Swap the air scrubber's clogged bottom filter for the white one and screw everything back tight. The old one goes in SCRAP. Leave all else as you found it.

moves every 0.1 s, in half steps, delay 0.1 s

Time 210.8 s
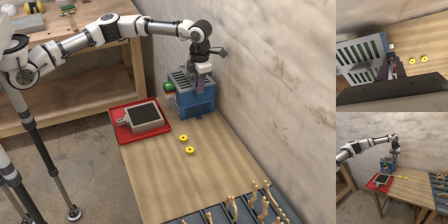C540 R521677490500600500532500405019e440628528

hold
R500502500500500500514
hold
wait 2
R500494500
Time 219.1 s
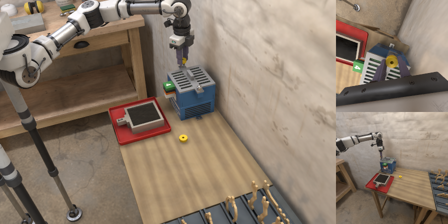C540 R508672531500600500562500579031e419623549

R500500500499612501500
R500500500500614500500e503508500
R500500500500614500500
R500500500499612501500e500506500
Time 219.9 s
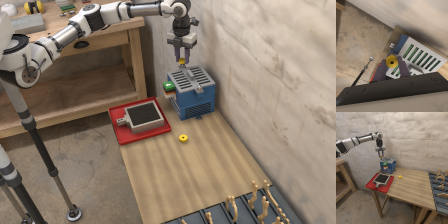C540 R507672531500600500575500433031e420627550

R500502500500612500500
R500500500500606500500
R500498500500568500500
R501494499500526500500e499492499
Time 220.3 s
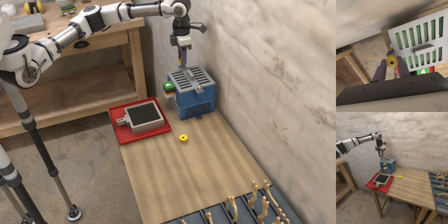C540 R507672531500600500508500400031e420628550

hold
hold
R500496500499496499510
R500498500499486499509
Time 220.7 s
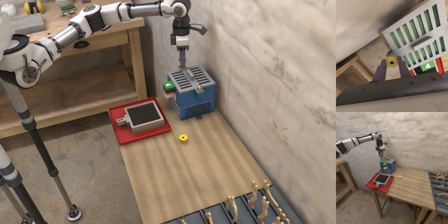C540 R507672531500600500503500400031e419627550

R500500500500448500500
R500500500499410501500e501496499
R500502500499390501500
R500500500500386500500e497490500
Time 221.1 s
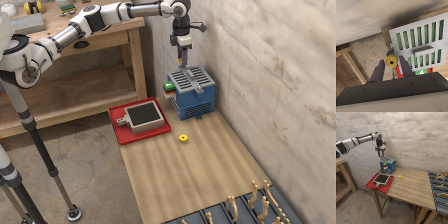C540 R507672531500600500547500412040e420627550

R500500500500386500500
R500498500500386500500
R500500500500386500500e497490500
R500500500500386500500
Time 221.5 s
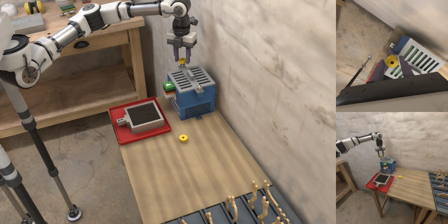C540 R507672531500600500597500475040e419625549

R500500500500386500500
R500500500499386501500e499492499
R500500500499386501500
R500500500500396500483
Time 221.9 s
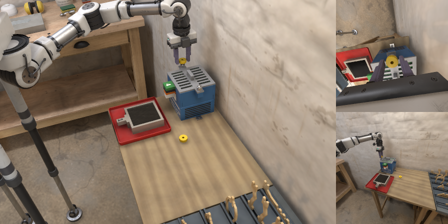C540 R507672531500600499583500555040e419624549

R500500500500438500500
R500500500500488500500e497494500
R500500500500546500500
R500500500501590499500e499502501
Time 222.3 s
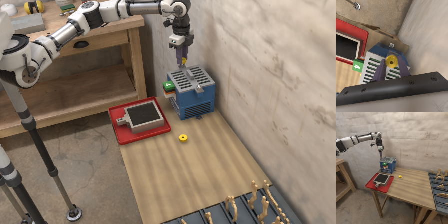C540 R507672532500600499568500573030e419623549

R500500500501612499500
R500500500500614500500
R500500500499614499490e501508501
R499500499499614499500
